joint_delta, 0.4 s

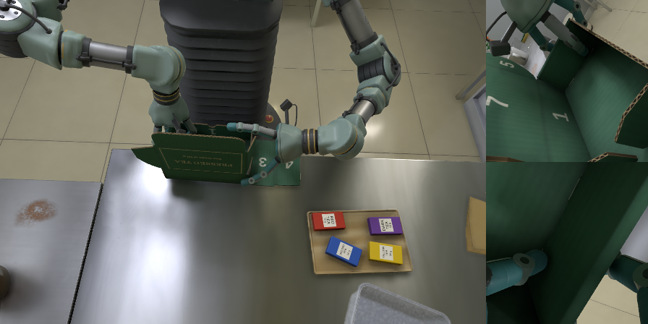R joints 94 29 -110 124 -137 93 -16, 428 -115 26, 20 -6 -98, -5 -100 5, 34, tips 0 -28 145, 20 12 145, -20 12 144. L joints 36 39 -38 97 -85 76 152, 468 71 85, -4 -96 -28, -86 17 -47, 142, tips 0 90 142, 74 -43 144, -78 -45 141. Torso joints 360. Base. Camera 867 74 789, -45 0 -89, -4 100 2

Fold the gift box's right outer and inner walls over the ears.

R475567523531486435494479t500510498i492494497m508495497 Lt501499500i500500500m500500500 B500500500
